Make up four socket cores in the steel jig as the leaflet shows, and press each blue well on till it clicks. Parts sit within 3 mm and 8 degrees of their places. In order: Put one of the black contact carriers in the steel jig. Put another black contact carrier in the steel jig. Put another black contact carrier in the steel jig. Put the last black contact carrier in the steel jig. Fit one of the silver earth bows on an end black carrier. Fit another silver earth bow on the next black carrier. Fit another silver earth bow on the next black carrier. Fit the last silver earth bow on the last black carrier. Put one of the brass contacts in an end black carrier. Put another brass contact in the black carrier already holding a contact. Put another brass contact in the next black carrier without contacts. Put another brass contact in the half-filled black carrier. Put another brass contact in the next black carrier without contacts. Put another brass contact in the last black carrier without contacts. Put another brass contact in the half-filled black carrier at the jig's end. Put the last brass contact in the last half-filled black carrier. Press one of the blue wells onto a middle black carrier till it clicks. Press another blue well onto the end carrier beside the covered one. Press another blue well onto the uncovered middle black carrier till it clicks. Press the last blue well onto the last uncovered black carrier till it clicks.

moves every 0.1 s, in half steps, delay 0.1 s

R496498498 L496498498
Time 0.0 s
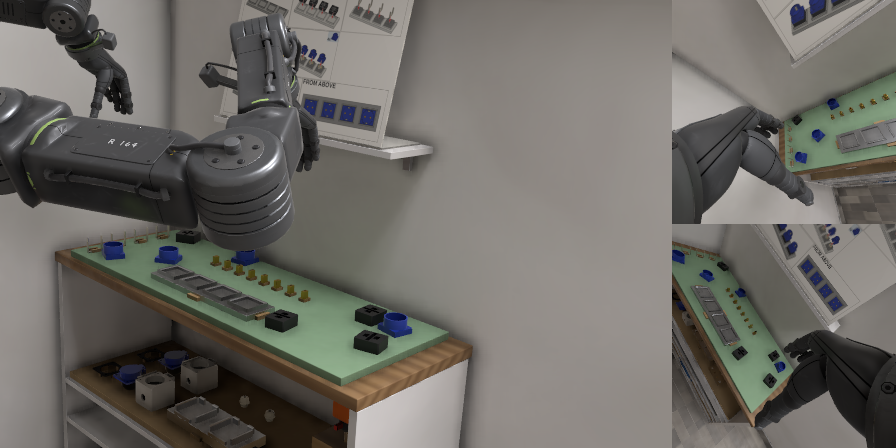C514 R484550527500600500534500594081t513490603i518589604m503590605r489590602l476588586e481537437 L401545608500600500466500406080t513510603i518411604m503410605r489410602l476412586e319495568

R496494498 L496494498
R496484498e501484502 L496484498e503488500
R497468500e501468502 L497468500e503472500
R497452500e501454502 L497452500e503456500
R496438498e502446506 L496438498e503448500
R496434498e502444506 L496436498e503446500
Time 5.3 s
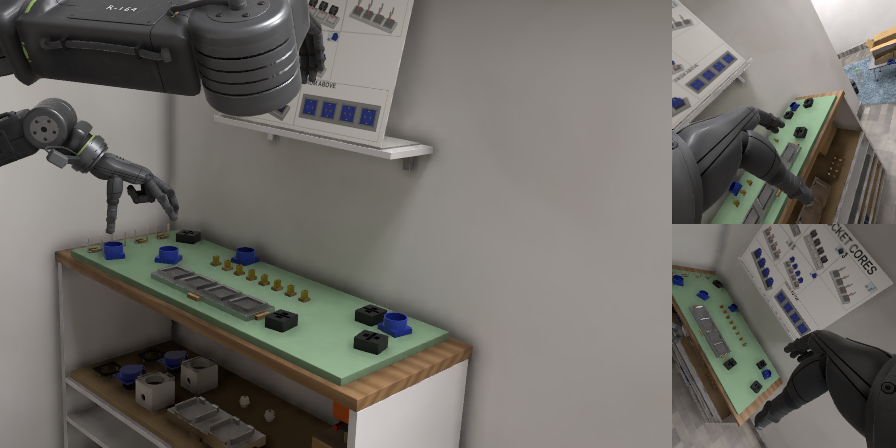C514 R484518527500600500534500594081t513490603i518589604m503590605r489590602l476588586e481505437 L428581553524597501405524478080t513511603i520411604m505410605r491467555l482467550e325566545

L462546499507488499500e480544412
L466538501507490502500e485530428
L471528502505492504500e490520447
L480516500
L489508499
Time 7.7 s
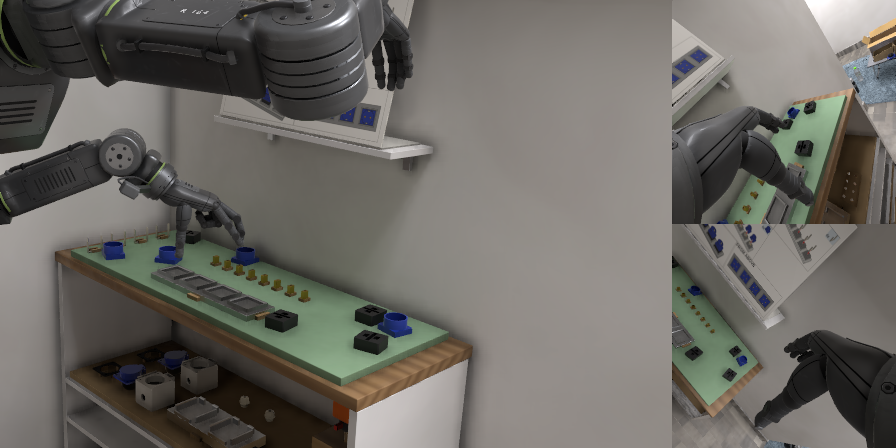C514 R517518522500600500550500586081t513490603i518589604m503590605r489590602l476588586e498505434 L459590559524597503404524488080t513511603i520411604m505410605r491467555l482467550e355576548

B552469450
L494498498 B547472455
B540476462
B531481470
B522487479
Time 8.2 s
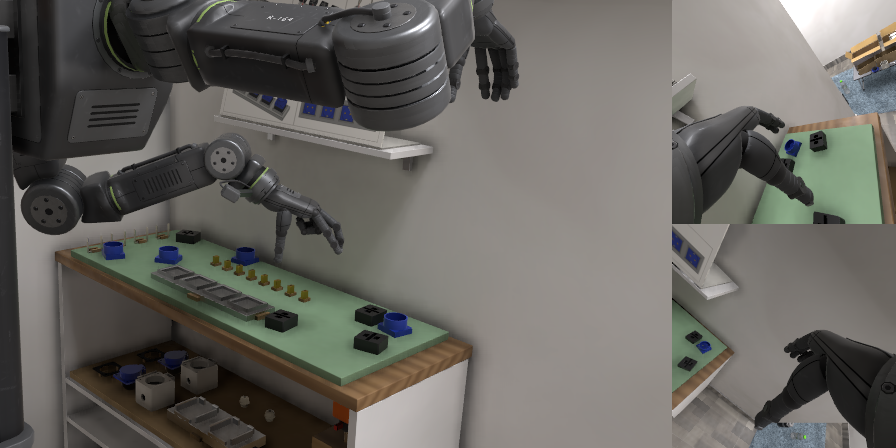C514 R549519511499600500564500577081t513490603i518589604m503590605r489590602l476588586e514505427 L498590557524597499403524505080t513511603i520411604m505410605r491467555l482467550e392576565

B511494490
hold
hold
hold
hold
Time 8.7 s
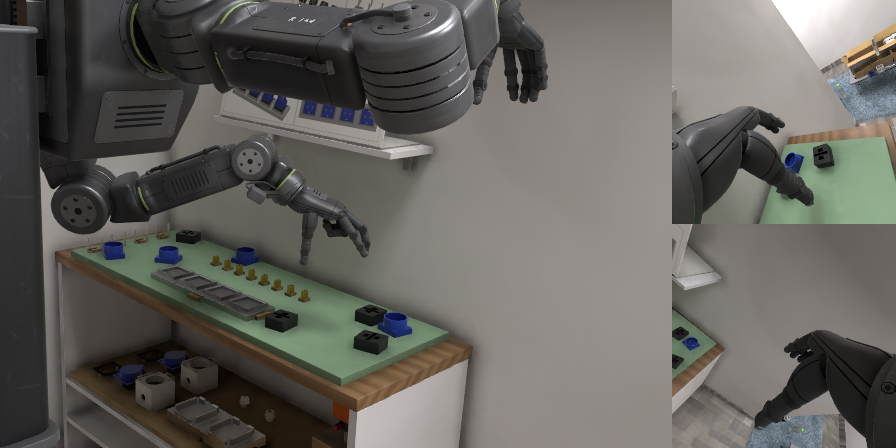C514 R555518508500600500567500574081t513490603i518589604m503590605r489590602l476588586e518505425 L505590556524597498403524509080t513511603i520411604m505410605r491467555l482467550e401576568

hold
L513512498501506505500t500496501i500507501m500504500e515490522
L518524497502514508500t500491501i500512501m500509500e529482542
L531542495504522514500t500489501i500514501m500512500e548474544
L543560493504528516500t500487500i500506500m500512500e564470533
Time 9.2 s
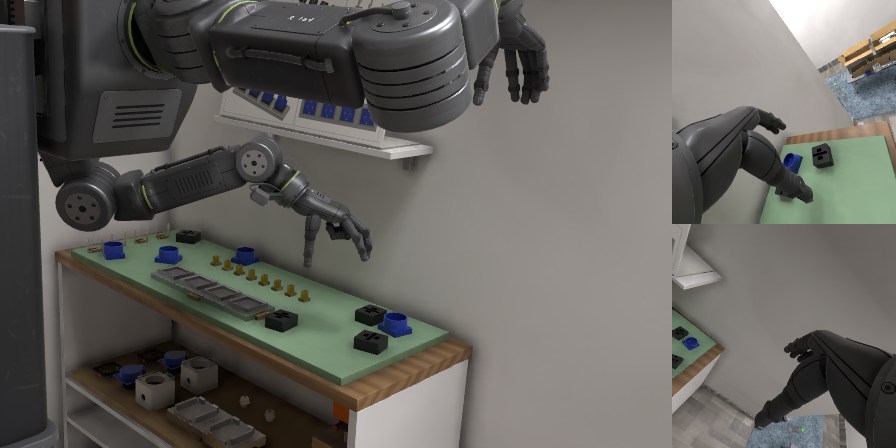C514 R555518508500600500567500574081t513490603i518589604m503590605r489590602l476588586e518505425 L507592555522597498403522512078t513507604i520418605m505414605r491467555l482467550e403574571

L559572490504530516500t500495500i500504500m500505500
L565580487506530517500t500495500i500503500m500505500e590456516
L560576489506530517500t500491500i500505500m500505500e595444520
L550568490506530517500t500498500i500501500m500502500e593436524
L535554495504528516500t500493500i500503500m500503500e582436518
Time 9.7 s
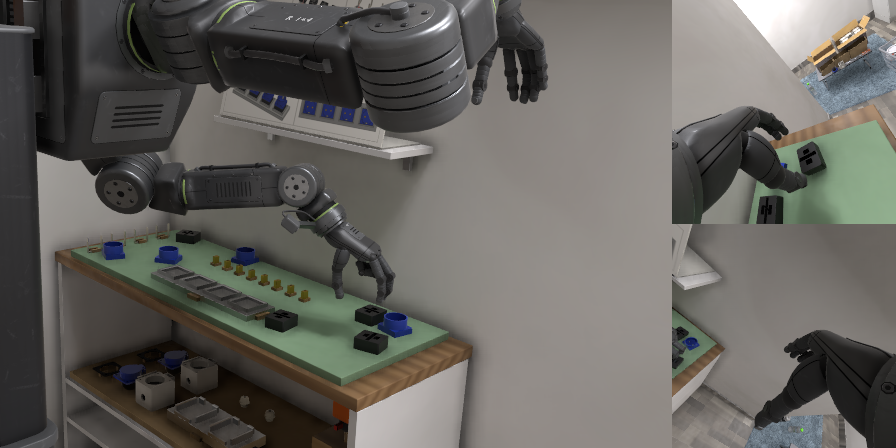C514 R555518508500600500567500574081t513490603i518589604m503590605r489590602l476588586e518505425 L518607553509600498406509533054t513494605i520427606m505427605r491467555l482467550e420566576

L522542499504522514500t500503500i500499500m500499500e567446509
L511528502502514508500e545462503
L504518500m500499500e525478501
Le512488500
hold
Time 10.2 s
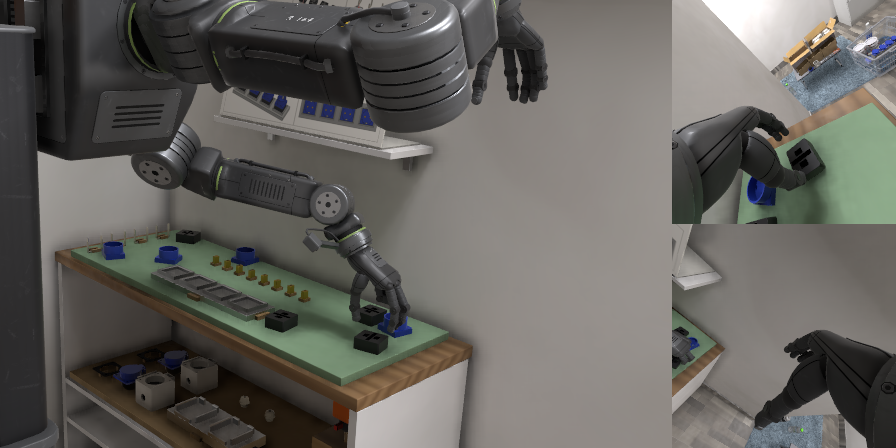C514 R555518508500600500567500574081t513490603i518589604m503590605r489590602l476588586e518505425 L524616553500600500411500546053t513493605i520428606m505427605r491467555l482467550e432557578

hold
R496498500 L496498500
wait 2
L494510499500502500500e504496500
L492522498498504499500e508494502
L492530498e510492499
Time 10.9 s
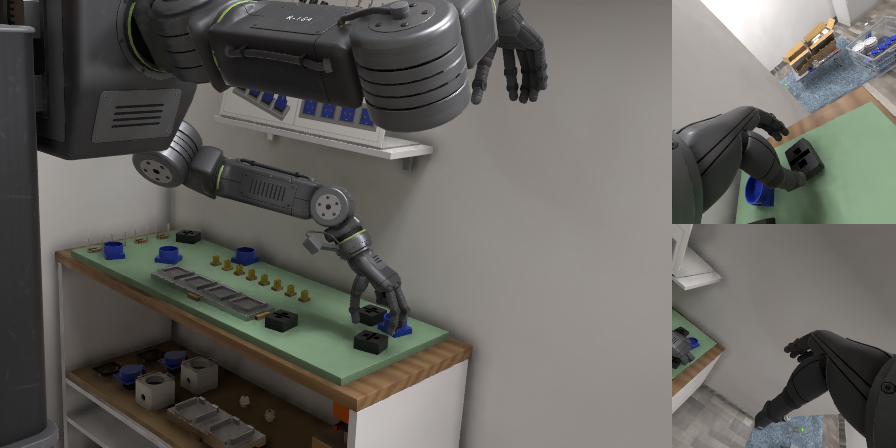C514 R555518508500600500567500574081t513490603i518589604m503590605r489590602l476588586e518505425 L523617553500600500411500546054t513494605i520428606m505427605r491467555l482467550e433556579

L494530499t500497500i500502500m500503500e512492495
L496522500t500495500i500504500m500505500e510492494
L498512499i500504500m500505500e511492497
L497504501t500495500i500505500m500505500
Lt500496500i500505500m500505500
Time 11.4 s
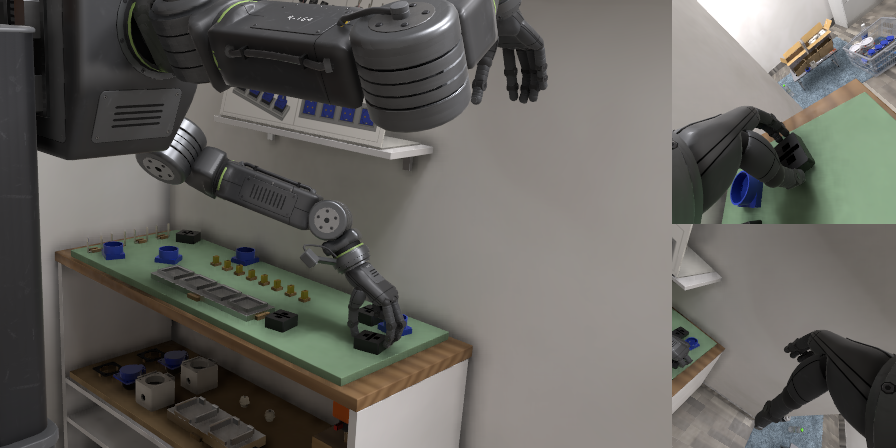C514 R555518508500600500567500574081t513490603i518589604m503590605r489590602l476588586e518505425 L523623552500600499412500548046t513490605i520431606m505431605r491467555l482467550e434555579

Lt500501500i500505500m500502500
Lt500498500i500501500
Lt500491499i500503499m500503499r500499499l500500499
Lt501484498i500505499m500506498r500500497l501500498
L498494499t501484497i499507499m500507498
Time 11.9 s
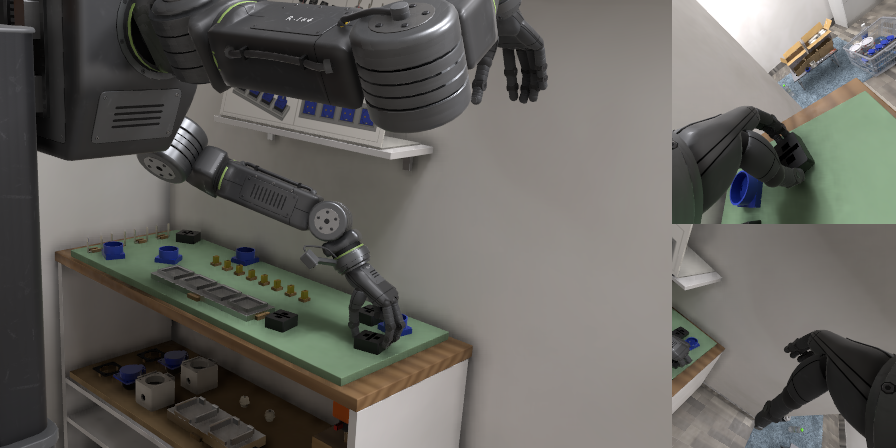C514 R555518508500600500567500574081t513490603i518589604m503590605r489590602l476588586e518505425 L523623553500600499412500548042t513489605i520434605m505434605r491466555l482467550e434554579

L498484499t501484497i499508499m500508498r500500498l501499498
L493472500501502498500r500500498l501500498e499486525
L484464507502504497500r500500498e490484541
L467460518500508496500r500500498l500500498e473486558
L442460531500510496500
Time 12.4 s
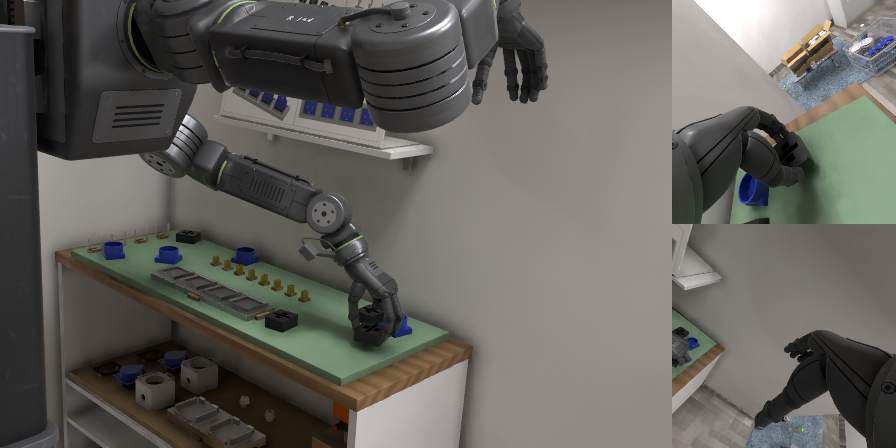C514 R555518508500600500567500574081t513490603i518589604m503590605r489590602l476588586e518505425 L522619553501600500413501549041t513488604i520434605m506434605r492467551l483467546e434553582

L419462543500512496500r500500498l500500498
L399470554501512494500
L389478560500512493500r500499498l500499498
L384484564499512495500
L384488564499512495500
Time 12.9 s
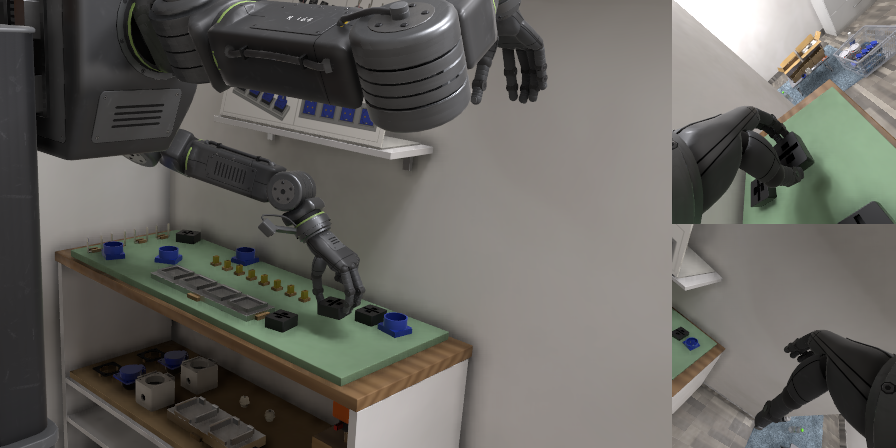C514 R554518508500600500567500574081t513490603i518589604m503590605r489590602l476588586e518505425 L504612563506600501417505556041t513488604i520434605m506434605r492466549l482466544e417552599

L383490566500512496500
L386492565500512496500r500499499l500499499
L387492564500512496500
L394496559500512496500
L405500551501512494500
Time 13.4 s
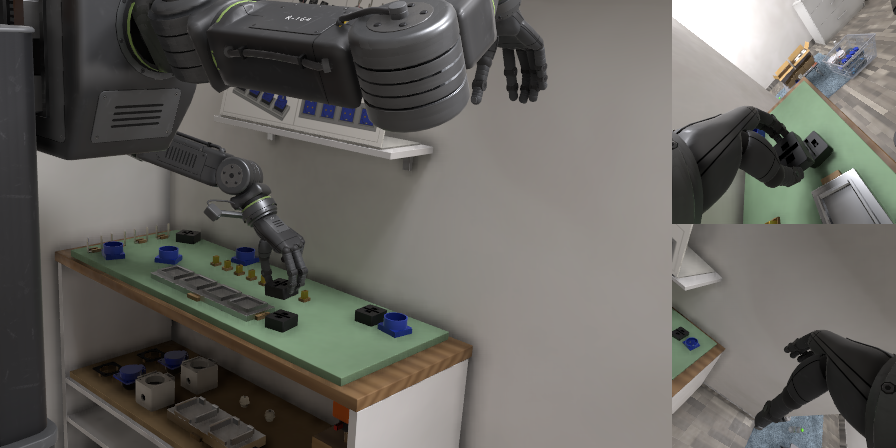C514 R555518508500600500567500574081t513490603i518589604m503590605r489590602l476588586e518505425 L481610577510599501422508562041t513488604i520434605m506434605r492465548l482465543e393549611

L425508542501512494500
L444516532500512496500
L463520520499508497500
L480518511
L491514504
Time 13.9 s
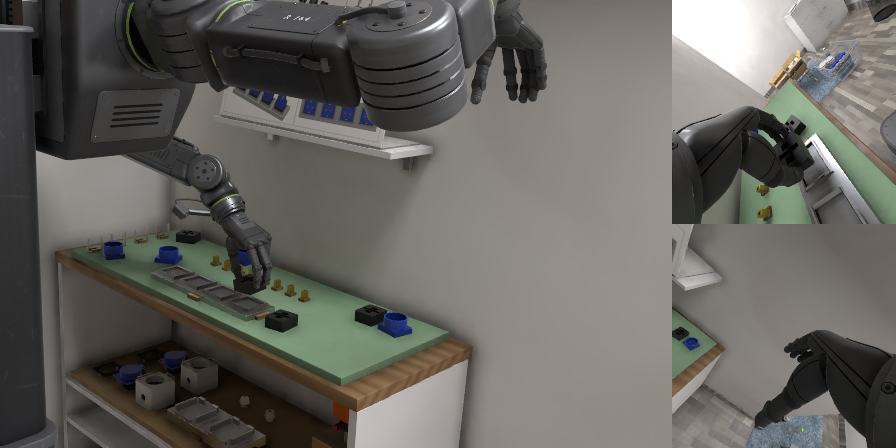C514 R554518508500600500567500574081t513490603i518589604m503590605r489590602l476588586e518505425 L468613584514599500428510568041t513488604i520434605m506434605r492465547l482465543e379544614

L496510500
L498506499
hold
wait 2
L497506501501502498500
L496514502
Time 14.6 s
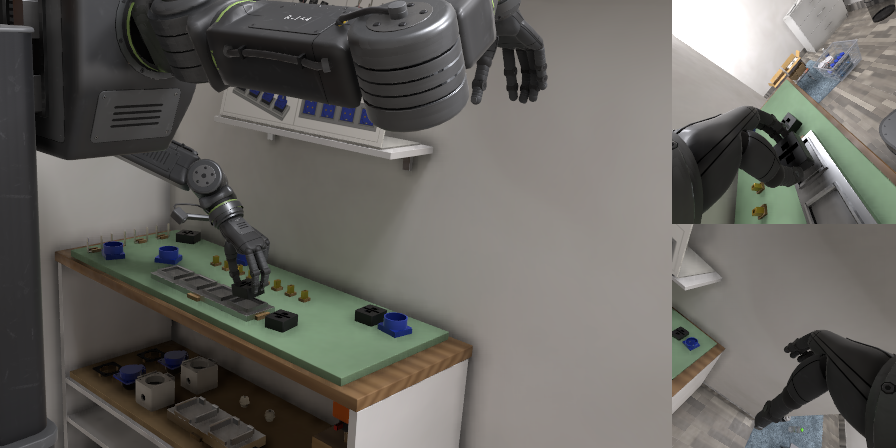C514 R555518508500600500567500574081t513490603i518589604m503590605r489590602l476588586e518505425 L468615584514599500428510568041t513488604i520434605m506434605r492465547l482465543e379545614

L495518501
L496516500
L494510499
L494504499
L496502500499500506500
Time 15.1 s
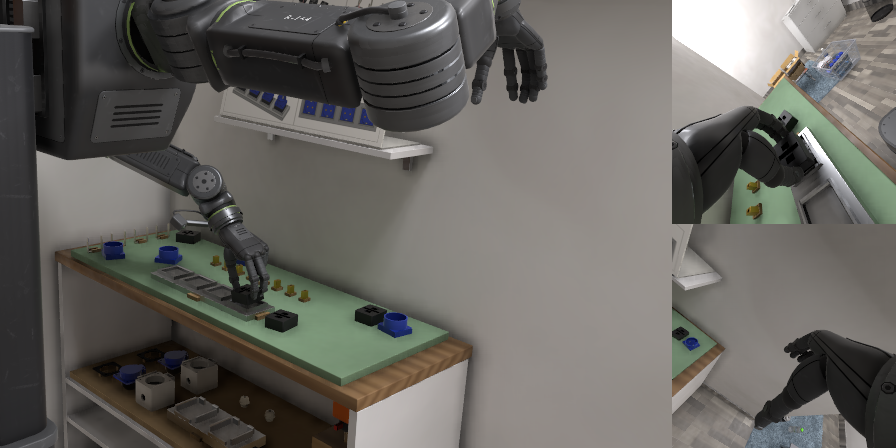C514 R555518508500600500567500574081t513490603i518589604m503590605r489590602l476588586e518505425 L467618585515599500428511569041t513488604i520434605m506434605r492465547l482465543e379546613

L500502500499500513500
L504504500500500521500
L504506500499500522500
L504508500500500516500
L500508500
